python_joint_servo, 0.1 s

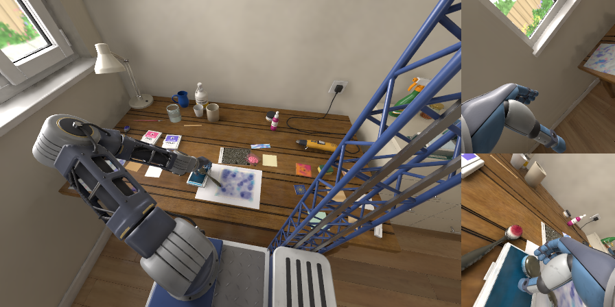R joints 23 63 -50 132 157 20 -86, 298 -541 39, 0 0 -100, -45 -89 0, 49, tips 12 8 105, 18 70 106, 4 69 105, -10 70 102. L joints -7 7 31 106 -38 43 59, 623 -99 397, 0 0 -100, -100 0 0, 81, tips 13 10 103, 18 -89 104, 3 -89 105, -11 -90 102. Torso joints 530. Camera 75 -76 766, 11 -63 -77, -99 -17 0
right.servo_j([0.407, 1.091, -0.865, 2.305, 2.733, 0.347, -1.501])
right.gripper.move(0.049)
right.move_thumb(0.012, 0.008, 0.105)
right.move_index(0.018, 0.070, 0.106)
right.move_middle(0.004, 0.069, 0.105)
right.move_ring(-0.010, 0.070, 0.102)
left.servo_j([-0.124, 0.124, 0.535, 1.856, -0.663, 0.743, 1.037])
left.gripper.move(0.081)
left.move_thumb(0.013, 0.010, 0.103)
left.move_index(0.018, -0.089, 0.104)
left.move_middle(0.003, -0.089, 0.105)
left.move_ring(-0.011, -0.090, 0.102)
torso.move(0.530)

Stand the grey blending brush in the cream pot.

right.gripper.move(0.041)
right.move_thumb(0.012, 0.012, 0.105)
right.move_index(0.018, 0.065, 0.106)
right.move_middle(0.004, 0.065, 0.105)
right.move_ring(-0.010, 0.065, 0.102)
